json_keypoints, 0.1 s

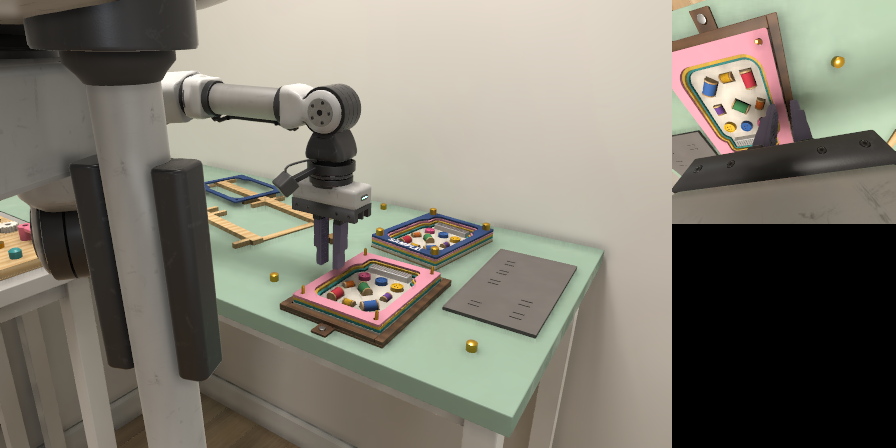R 500 -193 46, 0 0 -100, 34 94 0, 19. Base. Camera -205 -377 371, 91 23 -35, 25 -97 1
{"arm": {"points": [500.5, -193.4, 166.4, 493.8, -211.6, 46.4, 506.8, -175.1, 46.4]}, "base": [0.0, 0.0, 0.000]}

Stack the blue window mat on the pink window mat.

{"arm": {"points": [532.6, -160.6, 174.4, 527.9, -179.4, 54.4, 536.7, -141.6, 54.4]}, "base": [-0.1, 0.1, 0.000]}
